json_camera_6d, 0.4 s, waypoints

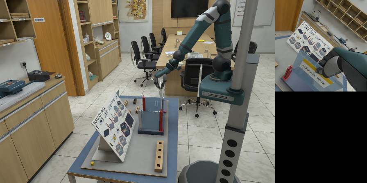R 152 -28 1219, 1 95 32, -100 -1 6, 0, tips 15 40 124, 21 53 125, 4 51 125. Base. Camera 807, -4 -91 -41
{"arm": {"position": [0.152, -0.028, 1.219], "rotation": [-0.058, 0.319, -0.946, -0.998, -0.013, 0.057], "gripper": 0.000, "thumb": [0.015, 0.040, 0.124], "index": [0.021, 0.053, 0.125], "middle": [0.004, 0.051, 0.125]}, "base": [0.000, 0.000, 0.000]}

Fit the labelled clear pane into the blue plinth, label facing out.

{"arm": {"position": [0.153, -0.016, 1.224], "rotation": [-0.060, 0.321, -0.945, -0.998, -0.014, 0.058], "gripper": 0.000, "thumb": [0.017, 0.064, 0.113], "index": [0.020, 0.036, 0.118], "middle": [0.005, 0.041, 0.120]}, "base": [0.000, 0.000, 0.000]}
